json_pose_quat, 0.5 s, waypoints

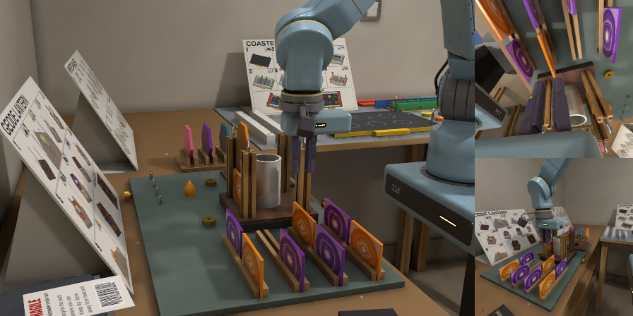R 500 158 153, 0 0 -100, 100 -7 0, 12. Base. Camera 806 905 406, -25 -92 -29, -97 26 0
{"arm": {"position": [0.500, 0.158, 0.153], "rotation": [0.000, -0.733, -0.681, 0.000], "gripper": 0.012}, "base": [0.000, 0.000, 0.000]}

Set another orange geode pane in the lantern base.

{"arm": {"position": [0.491, 0.165, 0.069], "rotation": [0.001, -0.706, -0.708, 0.000]}}
